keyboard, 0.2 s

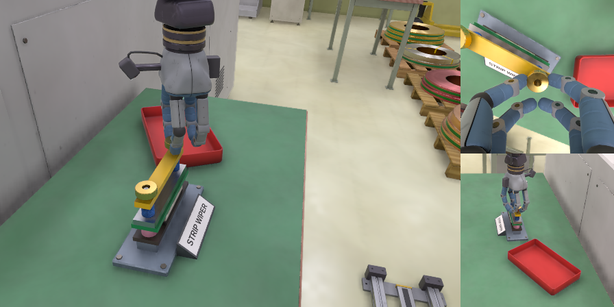R -57 302 508, -1 100 -1, -33 0 94, 25, tips 19 -19 147, 18 21 147, -18 8 143, -18 -9 143. Base. Camera 433, 3 54 84, 100 -6 0

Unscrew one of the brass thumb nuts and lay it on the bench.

> a2 r18 w1 q1 x15 thumb 0 -2 1 index 0 3 1 middle 0 3 1 ring 0 -3 1
